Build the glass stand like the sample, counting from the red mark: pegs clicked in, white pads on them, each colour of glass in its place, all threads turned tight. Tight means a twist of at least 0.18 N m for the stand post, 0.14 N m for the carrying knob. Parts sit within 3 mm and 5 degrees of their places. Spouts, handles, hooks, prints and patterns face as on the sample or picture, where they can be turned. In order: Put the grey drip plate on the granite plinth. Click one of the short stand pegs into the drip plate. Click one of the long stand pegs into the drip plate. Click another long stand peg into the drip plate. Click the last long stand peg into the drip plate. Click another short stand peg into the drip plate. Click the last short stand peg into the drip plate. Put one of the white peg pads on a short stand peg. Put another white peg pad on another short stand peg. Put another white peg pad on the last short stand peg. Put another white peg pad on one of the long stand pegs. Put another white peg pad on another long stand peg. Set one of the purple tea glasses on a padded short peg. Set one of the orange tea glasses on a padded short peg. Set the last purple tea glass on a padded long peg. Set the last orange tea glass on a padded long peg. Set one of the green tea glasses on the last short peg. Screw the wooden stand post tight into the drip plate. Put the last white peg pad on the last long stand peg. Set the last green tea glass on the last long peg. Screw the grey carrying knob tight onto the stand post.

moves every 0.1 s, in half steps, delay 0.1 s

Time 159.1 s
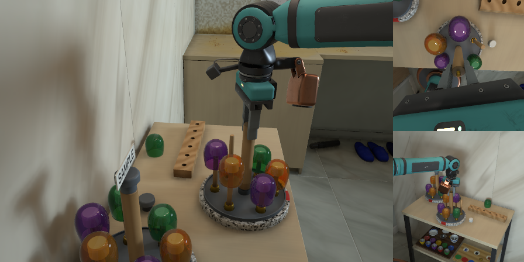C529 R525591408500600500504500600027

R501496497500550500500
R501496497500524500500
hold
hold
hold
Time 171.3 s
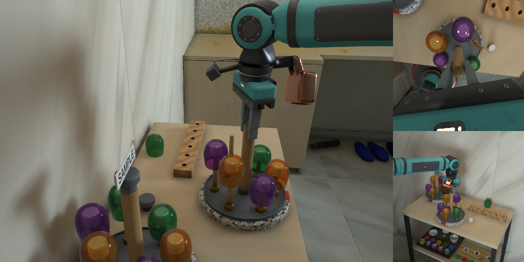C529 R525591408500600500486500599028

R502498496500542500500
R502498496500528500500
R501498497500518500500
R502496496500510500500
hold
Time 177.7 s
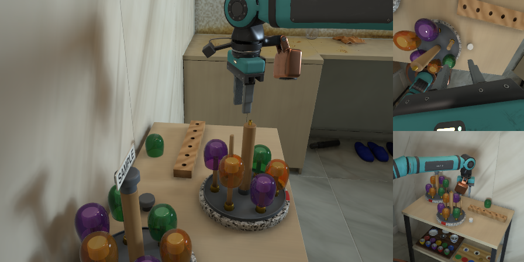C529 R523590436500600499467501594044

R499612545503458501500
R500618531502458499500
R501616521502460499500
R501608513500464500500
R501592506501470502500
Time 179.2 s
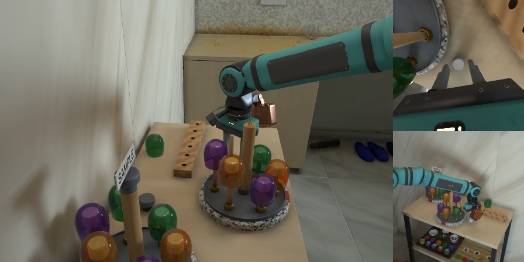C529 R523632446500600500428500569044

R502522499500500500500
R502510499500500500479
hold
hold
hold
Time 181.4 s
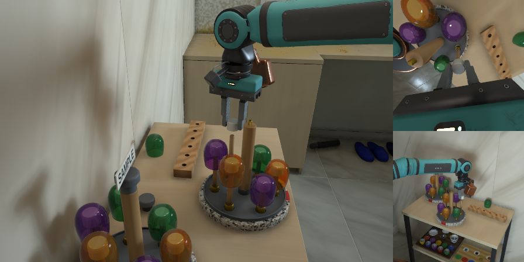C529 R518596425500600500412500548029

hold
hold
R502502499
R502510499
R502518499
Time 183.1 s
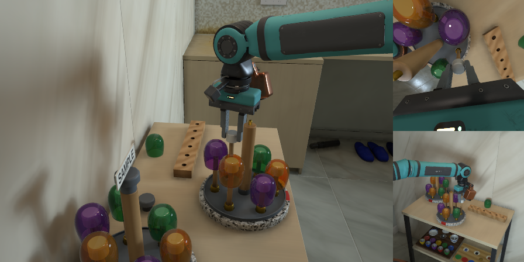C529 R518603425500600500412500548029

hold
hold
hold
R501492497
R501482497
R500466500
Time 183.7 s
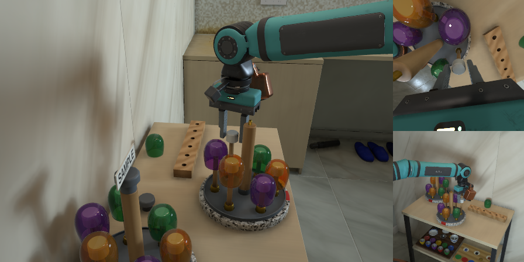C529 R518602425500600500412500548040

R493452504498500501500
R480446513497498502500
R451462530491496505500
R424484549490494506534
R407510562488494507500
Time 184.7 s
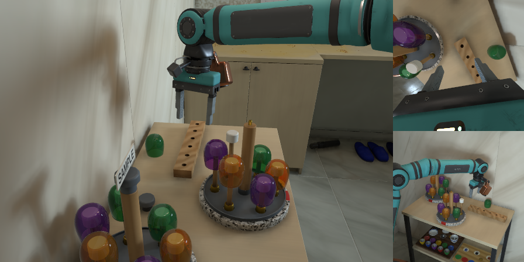C529 R487602445493599485409500542074

R401544565485494507500
R407548562486494508500
R417552553488494507500
R435552542490496506500
R459544525491496505500
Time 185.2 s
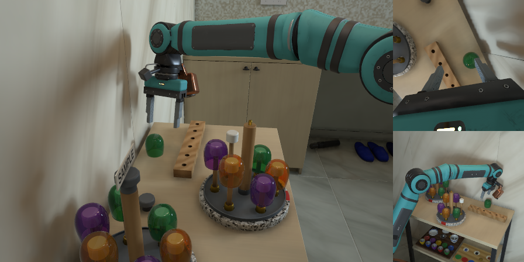C529 R467613459490596474407500537074

R480532513
R495516503
R500506500
R502500499
hold
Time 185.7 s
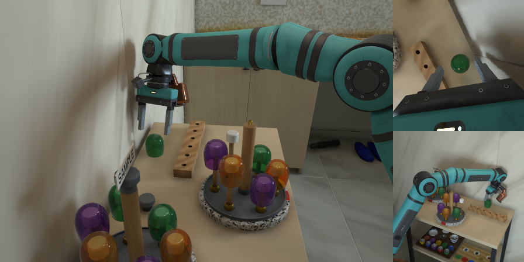C529 R464618461489595472407500536074

hold
R502508499
R502522499498500501500
R502540499
R502550499
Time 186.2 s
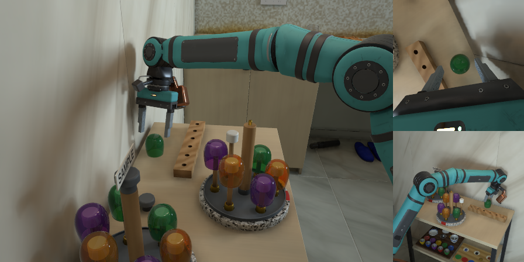C529 R464623461488595471407500536074

R501548497
R501538497
R501522497
R503510498
R502502499
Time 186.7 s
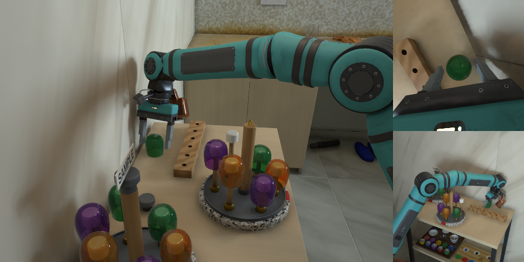C529 R464630461489595471407500536074

R502498499502500499480
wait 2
R502496499500500500497
R503494498
R505482497500502500500
R511464491500506500496
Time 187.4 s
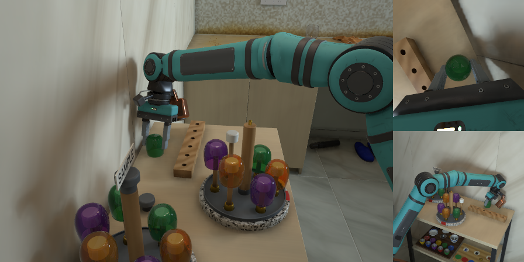C529 R464630461489595471407500537055

R528438481501512502509
R547420466501516502500
R568408454500520500500
R579410445500522500500
R584416442500524500500
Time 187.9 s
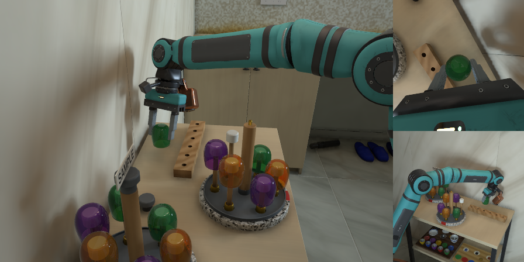C529 R473616455485595473412500547055

R589420438500524500500
R591422437500524500500
R592426436499522498500
R592426436499522498500
R594428435499522498500
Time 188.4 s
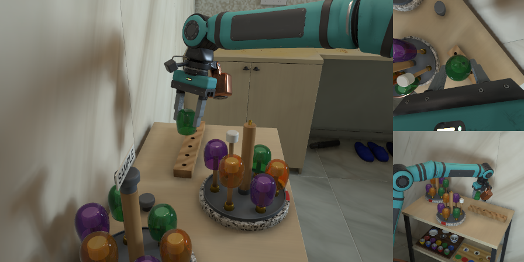C529 R493599441480595476422500562055

R594430435500524500500
R594440435500522500500
R584462442500520500500
R571486452500516500500
R547508469500512500500
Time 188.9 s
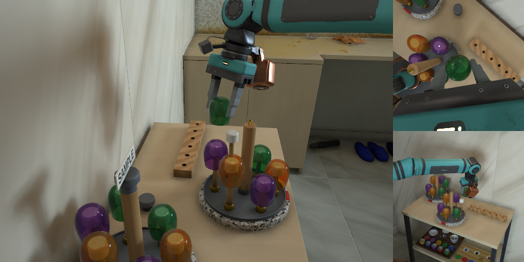C529 R513587427476595480434500575055

R525518483500508500500
R510516494
R503506498
hold
hold
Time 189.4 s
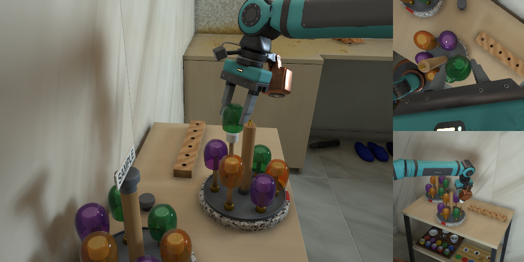C529 R517590425476595481437500578055

hold
R501512497
R500528496
R500548496
R501558497
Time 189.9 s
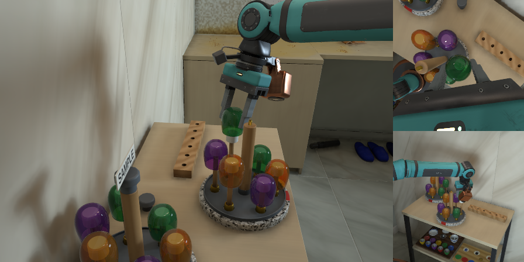C529 R517594424475595481437500578055

R503560498
R503552498
R503538498
R502524496
R502510499
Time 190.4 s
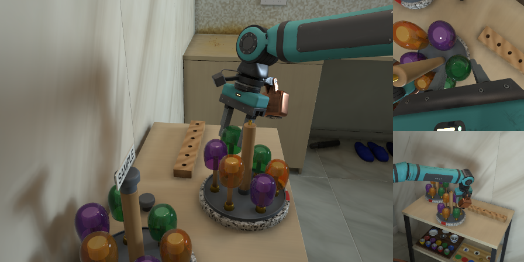C529 R517606424476595481437500578055

R502502499
hold
hold
R501500497500500500512
hold
hold
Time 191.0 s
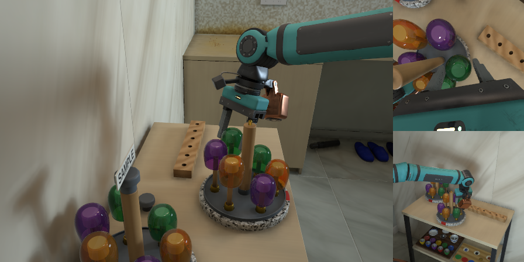C529 R517606424475595480437500578067

R502496499
R502488499
R502474499
R503452498502498499500
R503426498502494499500
R496414493502484496500
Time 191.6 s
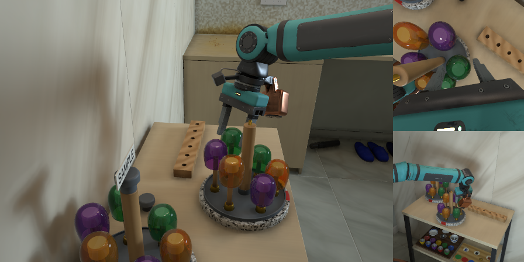C529 R517599424476595481436500577067

R484412489504472495500
R466428479506462494487
R449450470506458494500
R435476463506456494500
R427500461507456496500
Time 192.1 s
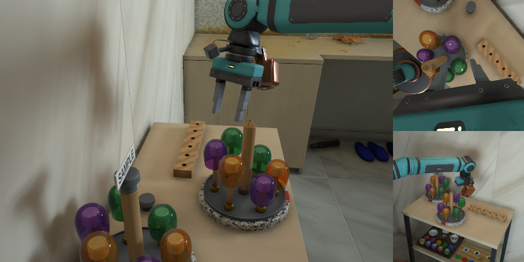C529 R509585420486597480418500557054

R426514459508456498500
R428522459508458498500
R429528461510458496500
R431532465510458496500
R431536465509456499500
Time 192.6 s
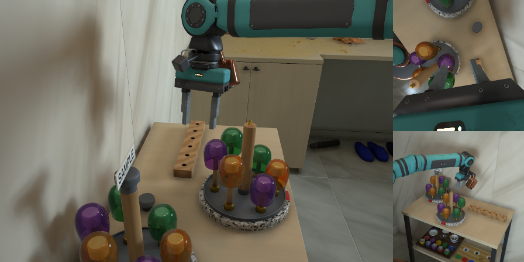C529 R494590412495598483405500530054

R434540465509456499500
R434544465510456501500
R438548468510458501500
R442554470508458502500
R446560472508458502500
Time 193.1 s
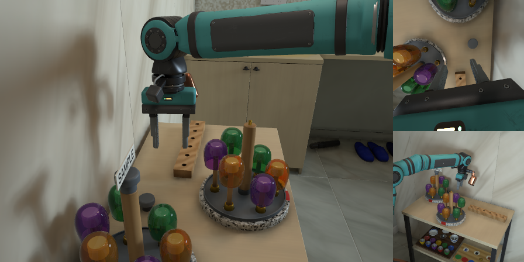C529 R478600405501599489400500496054

R450566476508458502500
R456570478509458504500
R466574483509458504500
R476576487509458504500
R486568492508464505500
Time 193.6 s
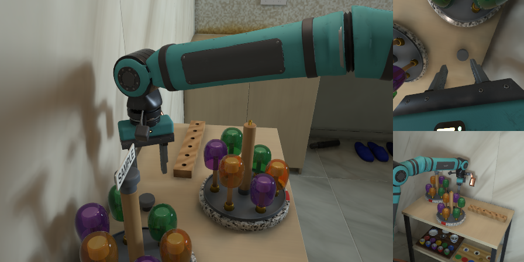C529 R467618400502600497408500460054

R492552495505472504500
R498530497504484502500
R499512498
hold
R502498499
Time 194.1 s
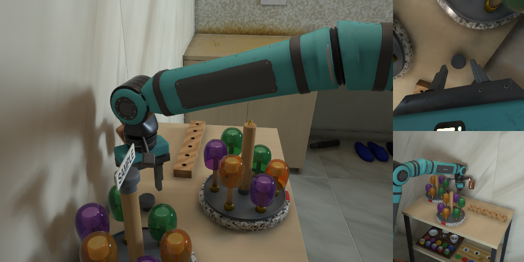C529 R466626400500600500414500448054

hold
hold
R502512499
R502528499
R502540499
R503536498
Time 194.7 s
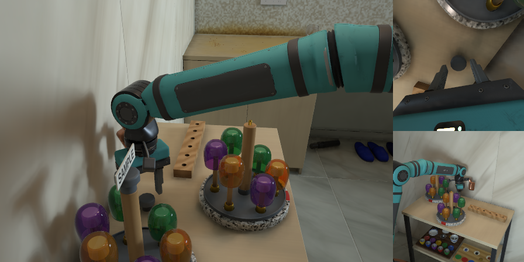C529 R466631400500600500414500448054

R502522499
R503510498500500500481
hold
hold
R501498497
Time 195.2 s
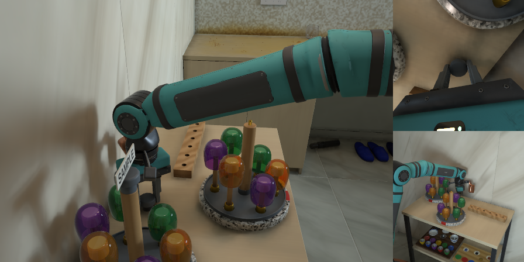C529 R466634400500600500414500448039

R501496497500498500500
R502482499500494500500
R507464500501488502500
R522434501501478502500
R539410502500468500500
R555394506500462500500
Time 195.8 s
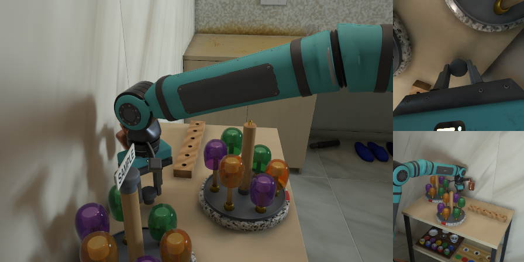C529 R469624400500600500421500438039

R569390509500458500500
R579392510500456500500
R583394510500454500500
R586398511500454500500
R589402511500456500500
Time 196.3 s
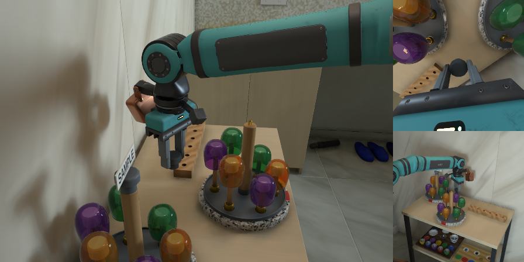C529 R488598403499600500450500413039

R592404512502456499500
R593406511502456499500
R596406511501456497500
R598410510499456498500
R599420512499456498500
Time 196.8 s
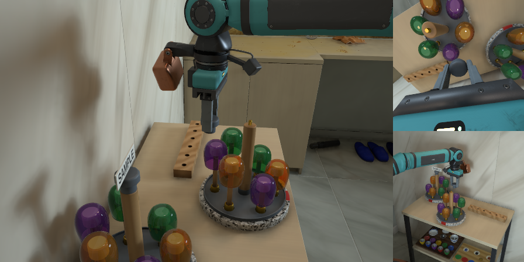C529 R509578406500600500483500401039

R599434512500458500500
R586464511500466500500
R568494508500472500500
R543518504502480499500
R522526501502486499500
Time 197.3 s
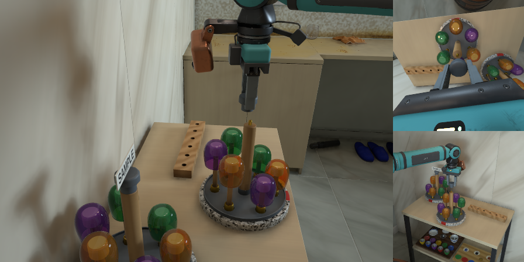C529 R524573408500600500506500400039

R509518499
R503508498500496500500
hold
hold
R502496499
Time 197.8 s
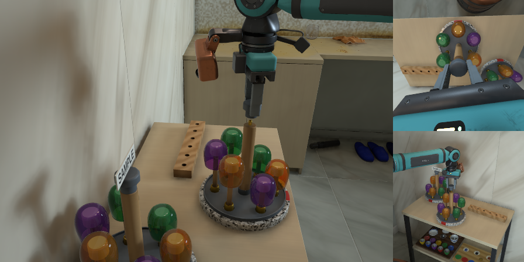C529 R525576408500600500509500400039

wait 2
R501504497
R501510497
R501514497
R501514497
R502514499
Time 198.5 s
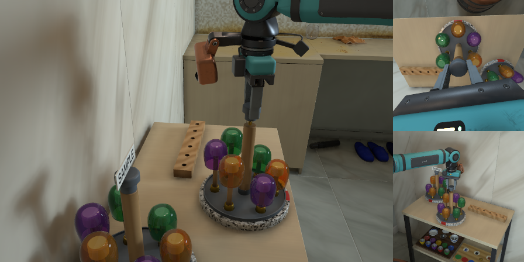C529 R525579408500600500509500400039

R502514499
hold
hold
hold
R502500499500522500500
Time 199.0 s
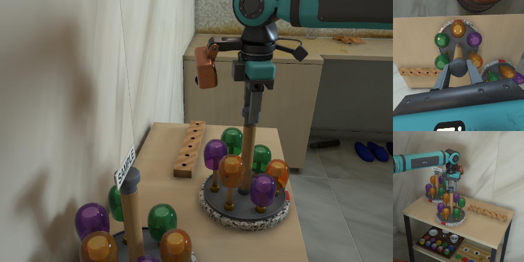C529 R525580408500600500509500400039

R502500499500548500500
R502500499500582500500
R502500499500606500500
R502500499500622500500
R502500499500628500500
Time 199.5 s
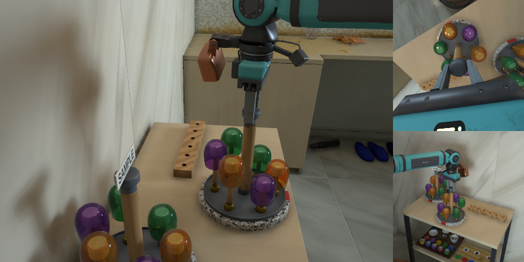C529 R525580408500600500441500419039

R502500499500628500500
R502500499500628500500
R502500499500628500500
R502500499500628500500
R502500499500628500500
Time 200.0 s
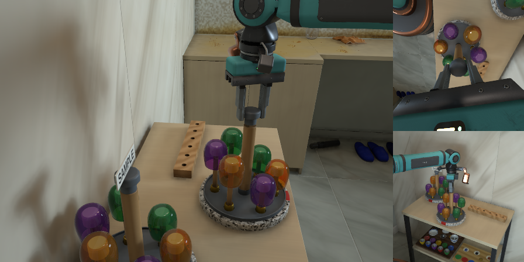C529 R525580408500600500400500505039

R502500499500628500500
R502500499500628500500
R502500499500628500500
R502500499500628500500
R502500499500628500500
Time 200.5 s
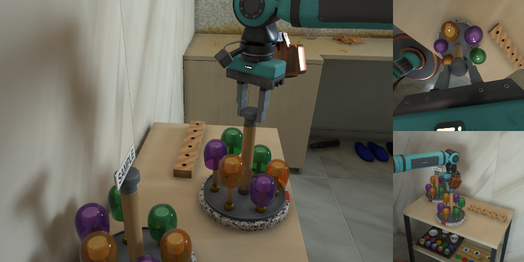C529 R525580408500600500450500586039

R502500499500628500500
R502500499500626500500
R502500499500606500500
R502500499500582500500
R502500499500548500500
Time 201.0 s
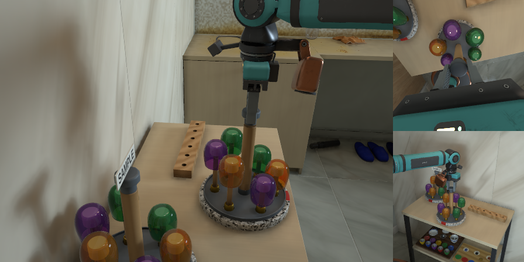C529 R525581408500600500524500597039

hold
hold
R502500499500502500500
hold
hold
R502500499500500500512
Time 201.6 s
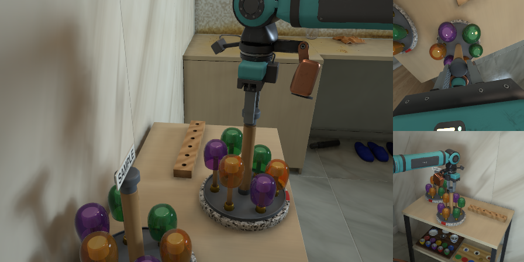C529 R525581408500600500534500594039

R502500499500496500500
R502500499500476500500
R502496499500452500500
R502496499500418500500
R501496497500390500500
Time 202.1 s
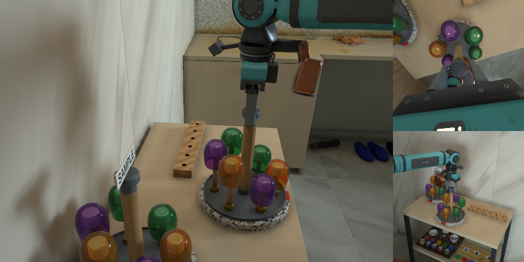C529 R525581408500600500508500600051

R501498497500372500500
R501498497500368500500
R502498499501368502500
R503498498501368502500
R503498498501366502500
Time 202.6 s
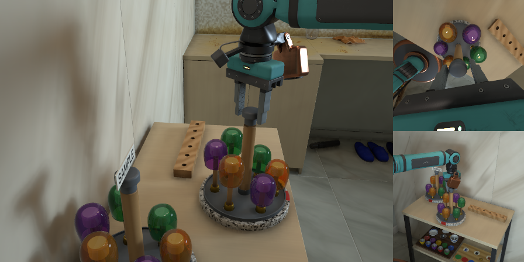C529 R525581408500600500414500551051

R503498498500366500500
R502498499500366500500
R502496499500368500500
R502496499501368502500
R503496498501368502500
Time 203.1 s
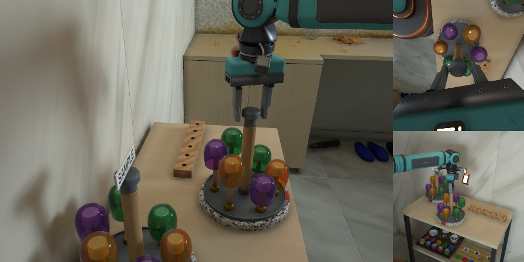C529 R525581408500600500413500451051

R503498498501368502500
R502498499500368500500
R502498499500366500500
R502498499500366500500
R503498498500366500500
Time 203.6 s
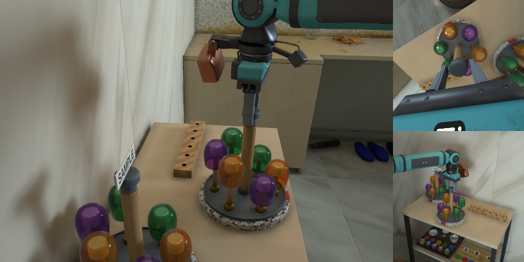C529 R525581408500600500498500400051

R501498497500368500500
R501498497500368500500
R502496499500368500500
R502496499500368500500
R502496499500368500500
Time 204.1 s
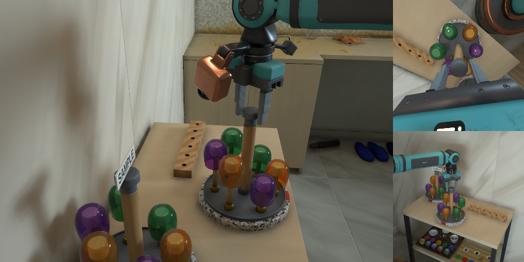C529 R525581408500600501585500448051

R502498499500366500500
R502498499499366498500
R503498498499366498500
R502498499499372498500
R502498499500390500500
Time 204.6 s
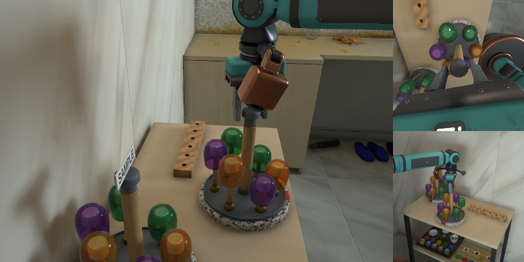C529 R525581408500600500589500546051

R502498499500416500500
R502498496500452500500
R502498496500480500485
hold
R502496499500504500500
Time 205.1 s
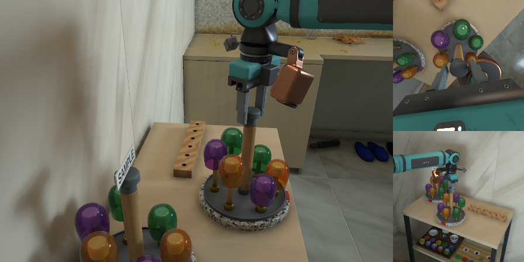C529 R525581408500600500572500570039

R502496499500524500500
R502496499500548500500
R502496499500584500496
R502496499500610500500
R502496499500626500500
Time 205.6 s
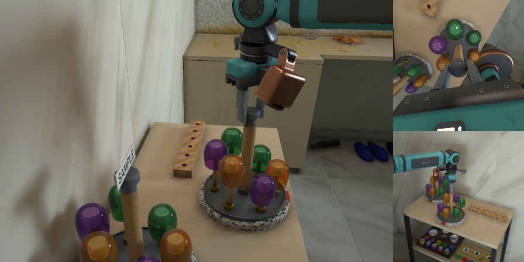C529 R525581408500600500598500522038

R502496499500632500500
R502496499500634500500
R502496499500634500500
R502496499500632500500
R502496499500632500500
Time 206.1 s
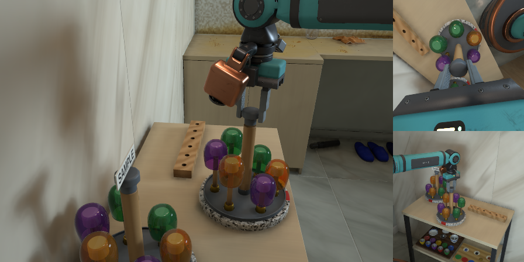C529 R525581408500600500568500427038

R502496499500632500500
R502496499500634500500
R502496499500634500500
R502496499500634500500
R502496499500632500500
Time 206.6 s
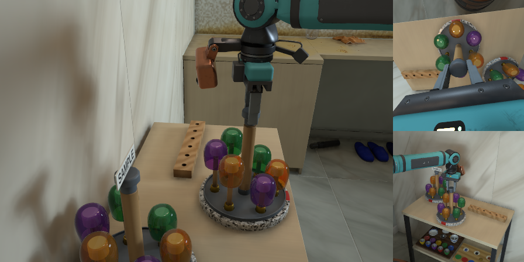C529 R525581408500600500481500402038

R502496499500632500500
R502496499500632500500
R502496499500634500500
R502496499500634500500
R502496499500634500500
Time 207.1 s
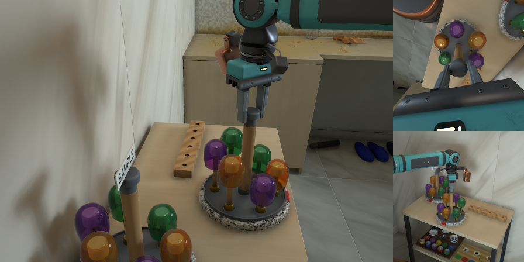C529 R525581408500600500406500466038

R502496499500632500500
R502496499500632500500
R502496499500632500500
R502496499500634500500
R502494499500634500500
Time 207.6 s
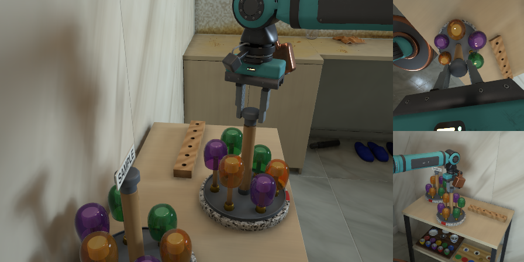C529 R525581408500600500423500564038

R502494499500634500500
R502494499500632500500
R502494499500628500500
R502494499500610500500
R502494499500584500500
